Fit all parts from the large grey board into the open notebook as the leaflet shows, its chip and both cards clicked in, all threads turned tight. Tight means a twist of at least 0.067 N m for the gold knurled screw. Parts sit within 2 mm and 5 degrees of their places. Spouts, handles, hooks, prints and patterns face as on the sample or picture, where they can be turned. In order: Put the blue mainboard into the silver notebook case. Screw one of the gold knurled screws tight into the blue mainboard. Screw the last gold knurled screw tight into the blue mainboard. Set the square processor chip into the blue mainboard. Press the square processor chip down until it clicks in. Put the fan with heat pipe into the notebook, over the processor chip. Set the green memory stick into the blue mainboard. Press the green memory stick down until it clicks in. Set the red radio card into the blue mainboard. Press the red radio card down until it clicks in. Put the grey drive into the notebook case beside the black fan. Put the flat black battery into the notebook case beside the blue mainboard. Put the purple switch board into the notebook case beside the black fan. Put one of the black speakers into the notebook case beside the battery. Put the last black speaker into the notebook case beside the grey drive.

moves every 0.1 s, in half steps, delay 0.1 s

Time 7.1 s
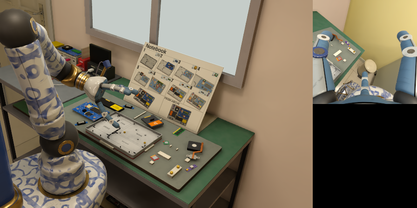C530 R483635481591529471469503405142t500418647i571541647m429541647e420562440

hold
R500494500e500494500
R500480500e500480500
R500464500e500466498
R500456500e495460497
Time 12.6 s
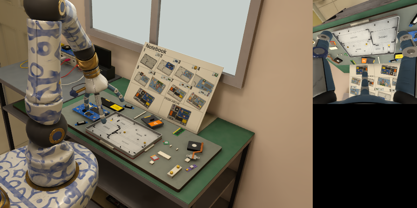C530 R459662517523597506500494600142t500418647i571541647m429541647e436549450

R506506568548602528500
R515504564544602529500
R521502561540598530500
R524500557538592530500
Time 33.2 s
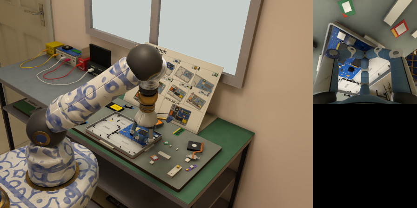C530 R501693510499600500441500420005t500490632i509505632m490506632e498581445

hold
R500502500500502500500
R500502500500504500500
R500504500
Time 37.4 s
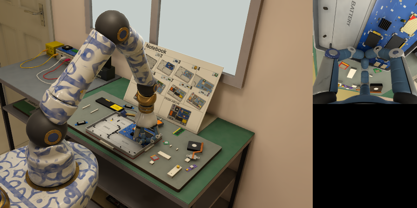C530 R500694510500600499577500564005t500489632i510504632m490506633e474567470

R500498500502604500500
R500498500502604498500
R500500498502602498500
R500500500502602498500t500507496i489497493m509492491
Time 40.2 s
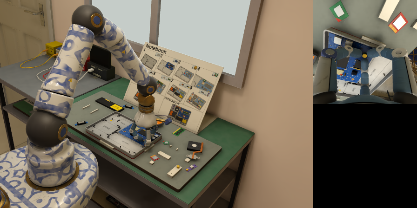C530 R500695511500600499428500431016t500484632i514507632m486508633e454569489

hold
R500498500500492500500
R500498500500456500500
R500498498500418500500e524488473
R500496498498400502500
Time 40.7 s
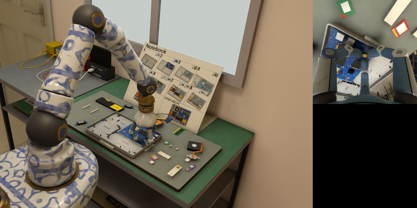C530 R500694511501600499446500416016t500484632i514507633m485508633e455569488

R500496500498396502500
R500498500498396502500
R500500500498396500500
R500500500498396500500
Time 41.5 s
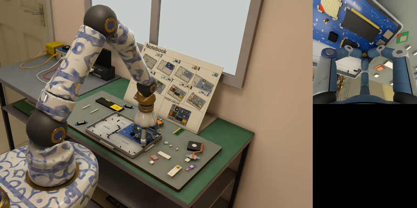C530 R500694511501600499586499449016t500484632i514508633m485508633e465566478

R500500500498396502500
R500502498498396502500e528504473
R500500498498396502500
R500498500498396502500
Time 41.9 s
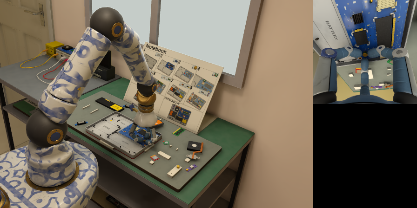C530 R500694510501600499596499527016t500484632i514508633m485508633e470566473

R500500500498396502500
R500500500498394500500
R500500500498396500500
R500500500498396502500
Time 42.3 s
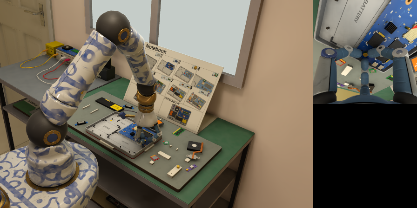C530 R500694510501600499547500588016t500484632i514508633m485508633e475567468

R500500500498396502500e532510472
R500500500498396502500
R500500500498396502500
R500500500498396500500
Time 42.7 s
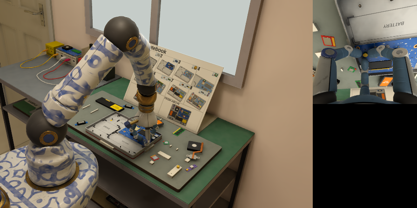C530 R500694510501600499469501595016t500484632i514508633m485508633e482569462

R500500500498396500500
R500500500498396502500
R502500500498394502500
R500500500500396502500
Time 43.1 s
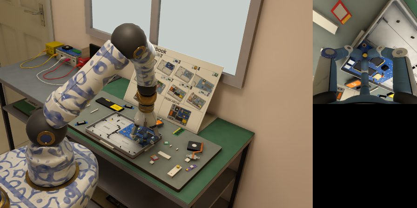C530 R501694510501600499410501543016t500484632i514508633m485508633e487572457

R500500500500396500500e529522470
R500502498498396500500
R500502500498396502500
R500502500498394502500
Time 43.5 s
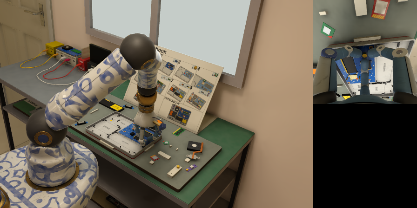C530 R501694510501600499406500465016t500484632i514508633m485508633e493576451

R500502500498402500500
R500502500500440500500
hold
R500500498500498500500
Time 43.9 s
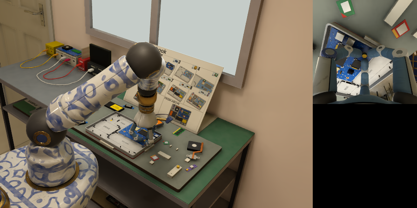C530 R501694510501600499441500419016t500484632i514508632m485508633e498581447

hold
Rt500503500i498499500m503499500
Rt500505500i496498500m505497499
Rt500505500i496498500
Rt500504500i496498500m505497500
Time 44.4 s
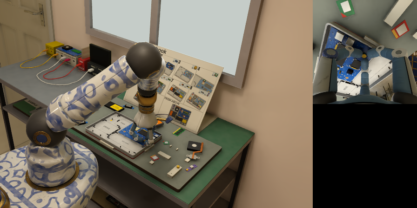C530 R501694510501600499441500419012t500486632i512507632m488507633e498581447

Rt500499500i496498500m500501500
R500500500i496498500m499500500
Rt500502499i498499499m503498498
Rt500506497i496498496m508495495
Rt500507496i493496494m510495494
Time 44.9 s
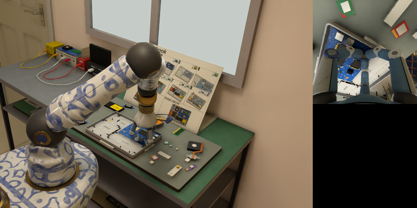C530 R501694510501600499441500420006t500488633i508505633m489506633e498581447

hold
R500500500500508500500m508495494
R500500500500546500500
R498500500500584498500
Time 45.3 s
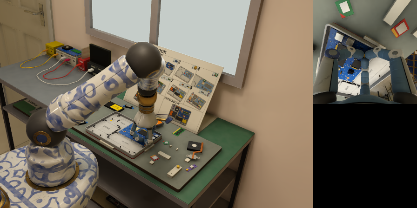C530 R501694510501600499435499424005t500489632i508504632m490506633e498581447

R498500502502602498500t500506496m509494494e477480522
R500500502502606498500t500507496i491496494m510494493
R500498502502604498500t500508495i490495492m510493492
R500500502502604498500i489495492
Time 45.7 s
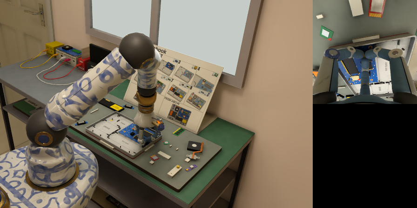C530 R500694510501600498400501491005t500489632i509504632m491507633e493576452

R500500502502604500500m511492491
R500500500502604500500
R500500500502604498500
R500498500500604498500
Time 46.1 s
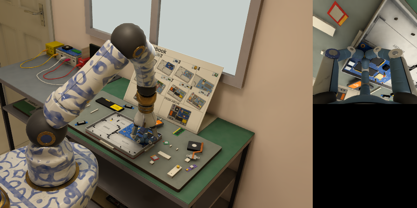C530 R500694510501600499424501565005t500489632i509504632m491507633e487572458

R502498500502604498500
R500500500502604498500
R500500500502604498500e481492520
R500498500502604500500
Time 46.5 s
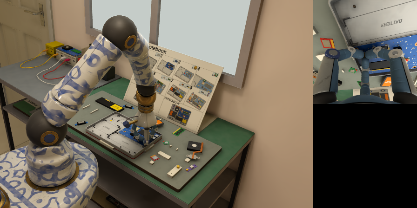C530 R500694511501600498495502600005t500489633i508504632m491507633e480569464

R500498498502604500500
R502498500502604498500
R502498500502604498500
R500498500502604498500
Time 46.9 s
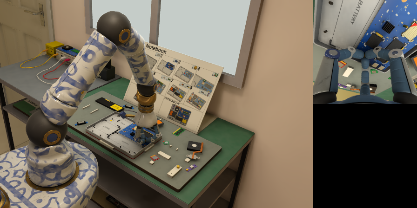C530 R500694511501600499568501573005t500489633i509504632m491507633e476567468

R500498500502604498500
R500498500502604498500
R500498500502604498500
R500498500502602498500i489496492
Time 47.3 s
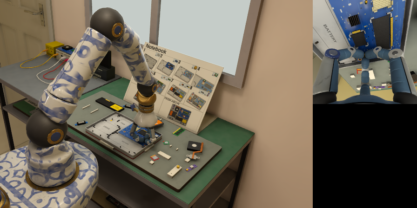C530 R500694511501600499600499501005t500489633i508504633m491507633e470567473

R500498500502602498500
R500498498502604498500
R500498498502604498500e481500518
R500498500502602498500
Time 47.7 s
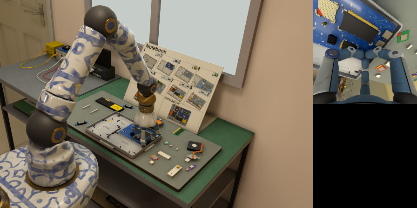C530 R500694511500600499570499429005t500489633i508505633m491507633e465566478

R500498500502604498500
R498498500502604498500
R498498500502604498500
R498498500502604498500
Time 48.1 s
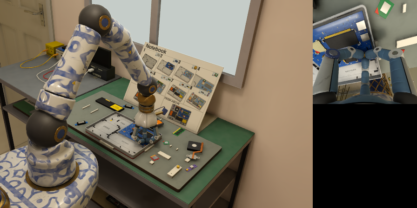C530 R500694511500600499498499400005t500489633i508505633m491507633e461567483

R498500500502604498500
R498500502502596498500
R498498502500558498500e488504510
hold
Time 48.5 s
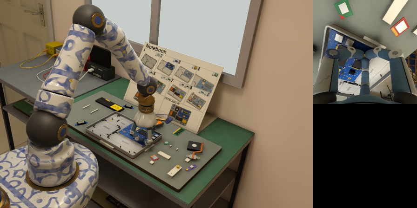C530 R500695511501600499431500427005t500489633i509505633m491507633e455569488

R498498502500502500500
hold
Rt500506496i491497495m509493493
Rt500502499i497499499m503498498
Rt500499500i501500500m499500500
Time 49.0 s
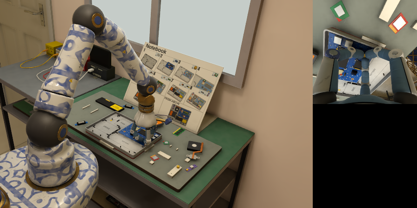C530 R500694511501600499428500430005t500489633i509505633m491507633e455569488

Rt500498500i501501500m498501500
R500500500t500497500i501501499
Rt500497500i502501499m497502500
Rt500496500i503502499m496502500
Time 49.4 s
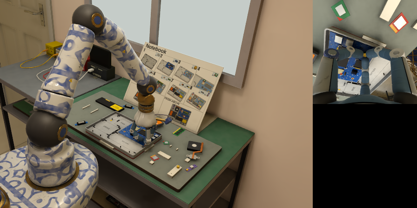C530 R500694511501600499429500430009t500487633i510506633m489508633e455569488

Ri504502500
Rm498500500
Ri501501500
hold
hold
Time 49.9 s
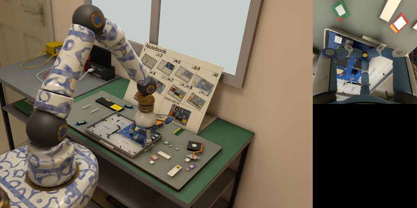C530 R500694511501600499429500430017t500484633i514508633m486509633e455569488

R500500500500492500500
R500500500498456500500
R500498498498418500500
R500496500498400502500
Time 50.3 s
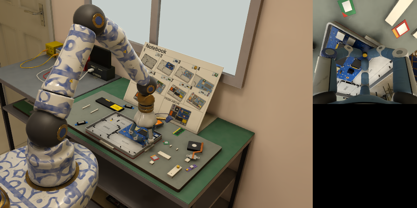C530 R500694511501600499448499415017t500484633i514508632m486509633e456568487

R500496500498396502500
R500498500498396502500
R500500500498396502500
R500500500498396502500
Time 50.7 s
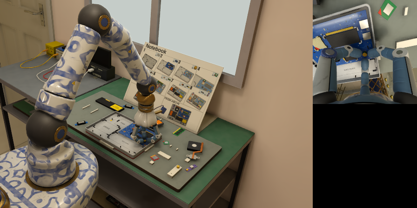C530 R500694511501600499524499403017t500484633i514508632m486509633e460567482

R500500500498396502500
R500500498498396502500
R500500498498396502500
R500500500498396502500
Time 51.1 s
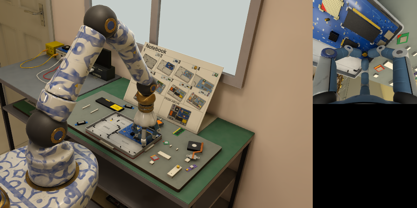C530 R500694511501600499587498450017t500484633i514508632m486509633e465566478

R500500500498396502500
R500500500496396503500
R500500500496396503500e528504475
R500500500498396502500
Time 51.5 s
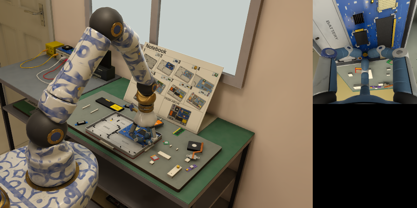C530 R500694511501600498596500528017t500484633i514508632m486509633e470566473

R502498500500396502500
R500498500498396502500
R500500500498396502500
R500500500498396502500
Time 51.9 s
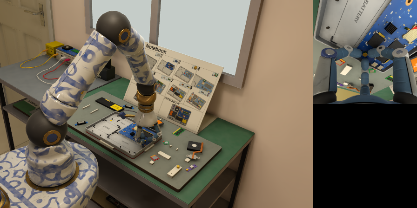C530 R500694511501600498546501589017t500484633i514508632m486509633e476567468

R500500500498396502500
R500500500498396502500
R500500498498396500500
R500500500498396500500e528514473
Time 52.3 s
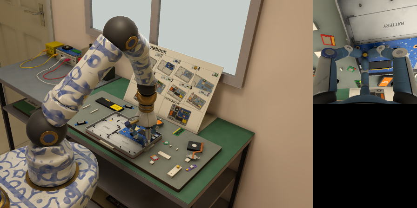C530 R500694510501600499468502595017t500484633i514508632m486509633e481569463

R500500500498396502500
R500500500498396502500
R500500500498396502500
R500500500498396502500
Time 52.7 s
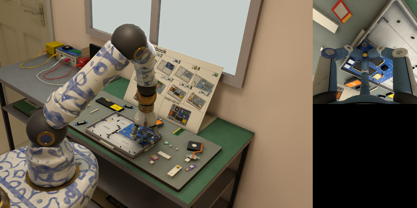C530 R500693510501600498409502542017t500484633i514508632m486509633e487572457

R500500500498396502500
R500502498498396500500
R500502500498396500500e528524475
R500502500498396502500
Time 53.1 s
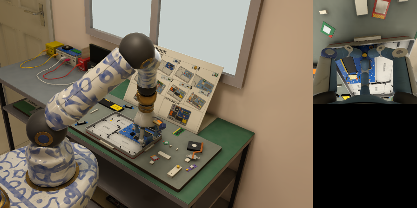C530 R500694510501600498407500464017t500484633i514508632m486509633e493576452

R500502500498404502500
R500502500500440500500
R500502500500480500500
hold
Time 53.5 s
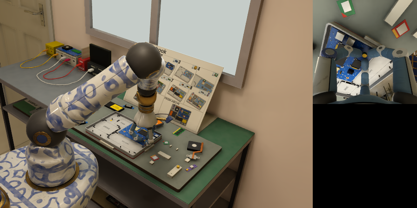C530 R501694510501600498441499419017t500484633i514508632m486509633e498581447

hold
Rt500505500i496498500m505497499
hold
Rt500505500i496498500
Rt500505500i496497500m504497500
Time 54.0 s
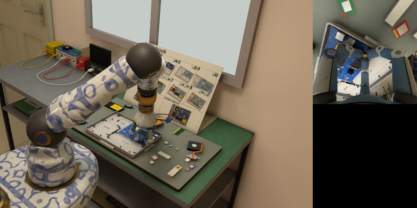C530 R501694510501600498441499419010t500487633i511507633m489507633e498581447

Rt500499500i496497500m499500500
Rt500503497i495497496m505497496
Rt500511491i486492487m515491487
hold
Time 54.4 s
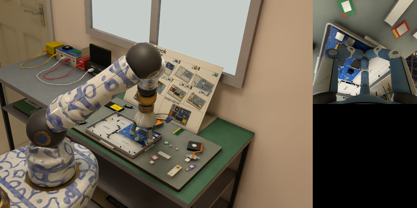C530 R501694510501600498441499419006t500489632i509505633m490506632e498581447

Rt500510493i488493489m513492489
Rm514492489
R500498500500524500500i487493488m514492488
R500498500502570500500t500511492i486492487m515491487
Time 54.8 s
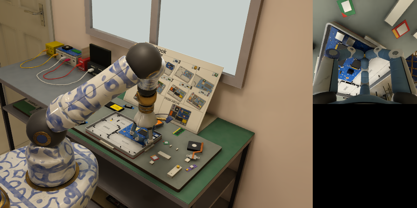C530 R501694510501600498439499421005t500489632i509505632m490506632e498581447

R500498500502600498500
R500498502502610498500t500512491i485491486m516490486
R500498502502610498500m517490485e477478522
R500498502502610498500t500513491i484490485
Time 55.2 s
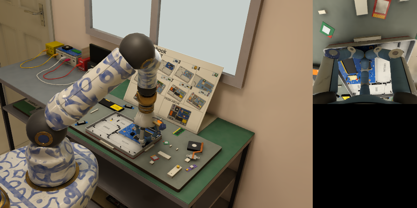C530 R501694510501600499401501484005t500489632i508505632m490506632e493576452

R500498500502610498500t500513490i483490484m518490484
R500498500502608498500i483490483m519489483
R500498502502608500500t500514489m519489482
R500498500502610500500i482489482m520489482
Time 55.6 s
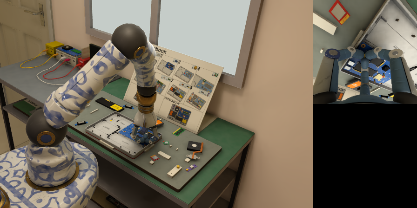C530 R500694511501600499422502563005t500489632i508505632m490506632e487572457

R500498500502610498500t500515488i481489481m520488481
R500498500502608498500i481488480m521488480
R500498500502608498500
R500498500502610500500t500516487i480487479m522488478
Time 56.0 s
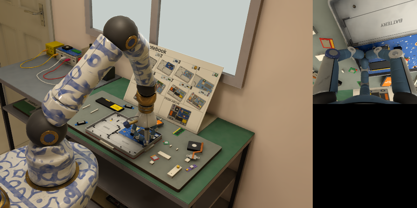C530 R500694511501600499495501600005t500490632i508506632m490506632e481569463

R500498500502608500500
R502498500502608498500t500517486i479487477m523487476e479494520
R500498500502608498500
R500498500502608498500t500518486i478486476m524487475
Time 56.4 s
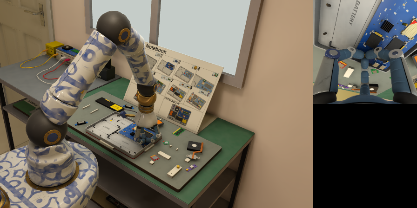C530 R500694511501600499571500570005t500490632i508506632m490506632e476567469

R500498500502608498500
R500498500502608498500
R500498498502608498500
R500498500502608498500
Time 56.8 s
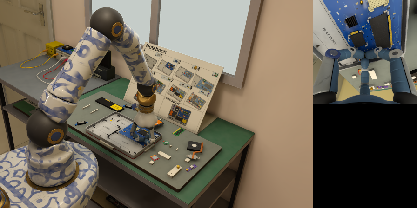C530 R500695511501600499600499494005t500490632i508506632m490506632e470566474

R500498500502610498500
R500498500502610498500
R500498500502608498500e478500516
R500498500502608498500
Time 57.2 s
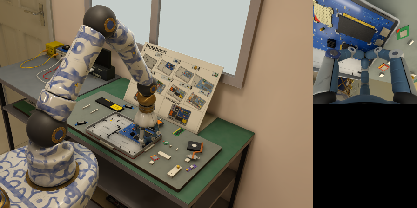C530 R500695511501600499562499421005t500490632i508506633m490506632e465567479

R500498500502608498500
R498498500502608498500i478485474m525486474
R498498500502608498500
R498498500502608498500
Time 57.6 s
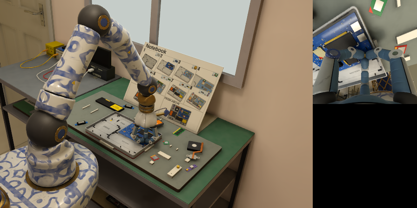C530 R501695511500600499483499402005t500490632i508506633m490506632e460567484

R498498500502590498500
R498498500500558498500
R498498500500530500500
R498500502500512500500
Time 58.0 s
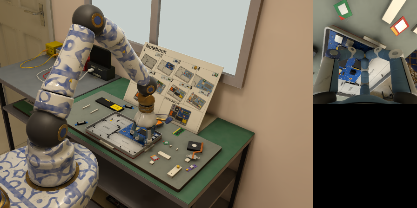C530 R501694511501600499431500427005t500490632i508506633m490506632e455569488

hold
hold
Rt500513490i482488482m520489482
Rt500505497i493495495m508496495
Rt500499500i501500500m499500500
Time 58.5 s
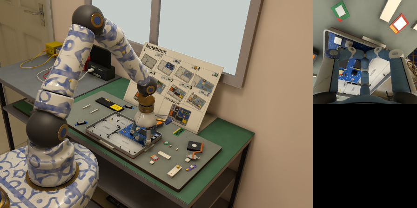C530 R501695511501600499429500430005t500490632i508506633m490506632e454569489

Ri501501500m499501500
Rt500497500i501501499m497501500
R500500500t500497500i502501499m497502500
Rt500495500i503502499m496502500
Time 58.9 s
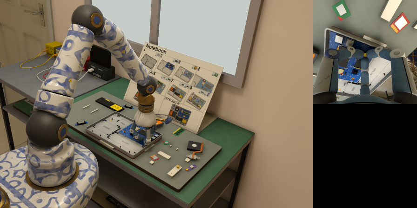C530 R500694511501600499429500429009t500488632i510507633m489507632e454569489

Ri504502500m498501500
hold
hold
hold
Ri500499500
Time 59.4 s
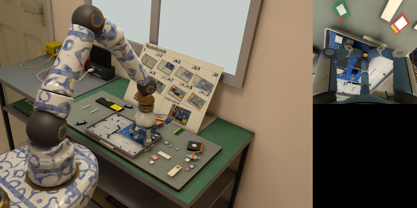C530 R500694511501600499429500429016t500484632i514509633m486508632e454569489

R500498498500492500500
R500498498498456500500
R500498500498418502500
R500498502498400502500
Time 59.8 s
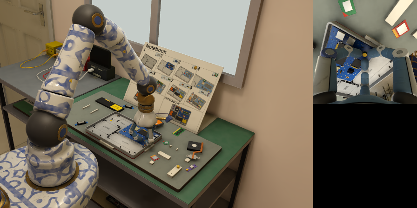C530 R500694511501600499448499415016t500484632i514508633m486508632e455568488

R500496500498396502500
R500498498498398502500e527492471
R500500500498396502500
R500500500498396502500
